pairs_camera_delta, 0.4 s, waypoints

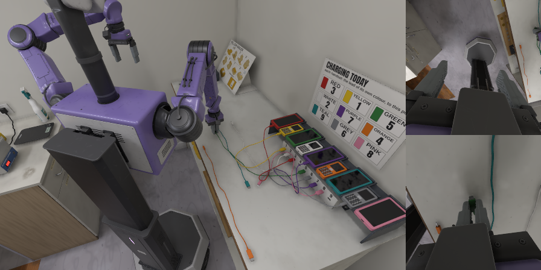R 72 -23 1190, 9 73 67, 92 -32 23, 11. L -352 -354 936, 9 73 67, 94 16 -29, 94. Base. Camera 828, -9 -73 -67

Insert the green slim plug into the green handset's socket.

R: position x=+6 y=-55 z=-64 rotation rx=+1.6 ry=+11.5 rz=+10.4 grip=-11 | L: position x=+0 y=+0 z=-1 rotation rx=+0.0 ry=+0.0 rz=+0.0 | base forward=+0 left=+0 turn_left=+0.0
